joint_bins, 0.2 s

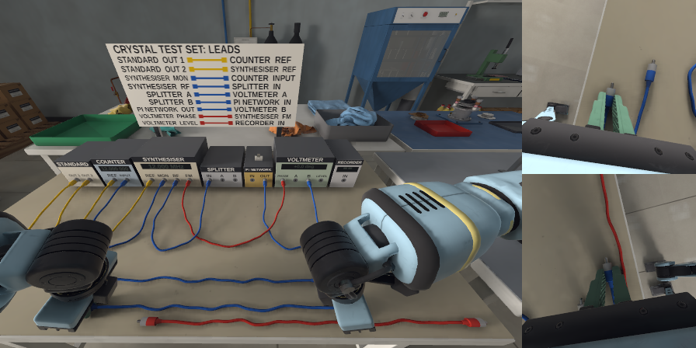R joints 131 29 -110 129 -90 98 10, 360 -184 15, 0 -42 -91, -100 1 0, 13. L joints 125 64 -106 136 75 -104 164, 362 345 15, -1 42 -91, 100 3 0, 13. Torso joints 330. Base. Head 0 37. Camera 225 0 445, 80 0 -60, 0 -100 0

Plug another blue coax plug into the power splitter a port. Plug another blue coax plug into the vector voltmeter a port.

136 130 136 133 138 133 123 0 136 131 136 134 138 120 121 0 128 128 128 128 128 128
